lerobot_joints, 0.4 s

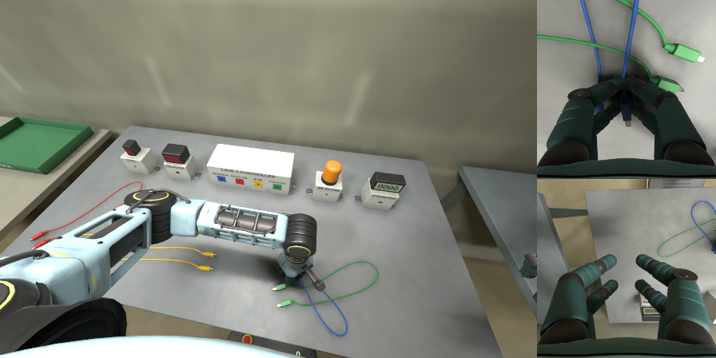R joints 77 111 -60 135 105 -98 -63, 284 -392 292, 0 0 -100, 0 100 0, 22, tips 19 -19 131, 19 19 131, -19 19 131, -19 -19 131. L joints 52 17 -90 106 54 -87 44, 308 -20 22, -3 -3 -100, -71 70 0, 0, tips 18 3 131, 19 -7 130, -19 -12 130, -19 9 130. Torso joints 792. Base. Head 12 50. Camera 128 13 637, 62 13 -77, 20 -98 0
{"right_j1.pos": 76.7, "right_j2.pos": 110.9, "right_j3.pos": -60.4, "right_j4.pos": 135.3, "right_j5.pos": 105.3, "right_j6.pos": -98.3, "right_j7.pos": -63.4, "right_grip.pos": 20, "right_thumb_x.pos": 18.6, "right_thumb_y.pos": -19.1, "right_thumb_z.pos": 131.2, "right_index_x.pos": 18.6, "right_index_y.pos": 19.0, "right_index_z.pos": 130.8, "right_middle_x.pos": -18.6, "right_middle_y.pos": 19.0, "right_middle_z.pos": 130.9, "right_ring_x.pos": -18.6, "right_ring_y.pos": -19.3, "right_ring_z.pos": 130.9, "left_j1.pos": 52.5, "left_j2.pos": 17.5, "left_j3.pos": -90.2, "left_j4.pos": 105.8, "left_j5.pos": 54.1, "left_j6.pos": -87.1, "left_j7.pos": 44.0, "left_grip.pos": 0, "left_thumb_x.pos": 18.4, "left_thumb_y.pos": 2.7, "left_thumb_z.pos": 130.6, "left_index_x.pos": 18.6, "left_index_y.pos": -6.7, "left_index_z.pos": 130.2, "left_middle_x.pos": -18.6, "left_middle_y.pos": -11.6, "left_middle_z.pos": 130.2, "left_ring_x.pos": -18.6, "left_ring_y.pos": 9.4, "left_ring_z.pos": 129.9, "t1.pos": 792.0, "forward.pos": 0.0, "left.pos": 0.0, "turn_left.pos": 0.0, "pan.pos": 11.6, "tilt.pos": 50.4}

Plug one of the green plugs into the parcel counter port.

{"right_j1.pos": 76.7, "right_j2.pos": 110.9, "right_j3.pos": -60.4, "right_j4.pos": 135.4, "right_j5.pos": 105.4, "right_j6.pos": -98.3, "right_j7.pos": -63.4, "right_grip.pos": 20, "right_thumb_x.pos": 18.6, "right_thumb_y.pos": -19.3, "right_thumb_z.pos": 131.3, "right_index_x.pos": 18.6, "right_index_y.pos": 19.4, "right_index_z.pos": 131.0, "right_middle_x.pos": -18.6, "right_middle_y.pos": 19.4, "right_middle_z.pos": 131.0, "right_ring_x.pos": -18.6, "right_ring_y.pos": -19.6, "right_ring_z.pos": 131.0, "left_j1.pos": 52.9, "left_j2.pos": 19.2, "left_j3.pos": -84.9, "left_j4.pos": 121.4, "left_j5.pos": 56.9, "left_j6.pos": -98.6, "left_j7.pos": 62.9, "left_grip.pos": 0, "left_thumb_x.pos": 18.4, "left_thumb_y.pos": -32.2, "left_thumb_z.pos": 100.7, "left_index_x.pos": 18.6, "left_index_y.pos": 39.1, "left_index_z.pos": 83.3, "left_middle_x.pos": -18.6, "left_middle_y.pos": 34.7, "left_middle_z.pos": 86.4, "left_ring_x.pos": -18.6, "left_ring_y.pos": -35.3, "left_ring_z.pos": 85.4, "t1.pos": 792.0, "forward.pos": 0.0, "left.pos": 0.0, "turn_left.pos": 0.0, "pan.pos": 11.5, "tilt.pos": 50.4}
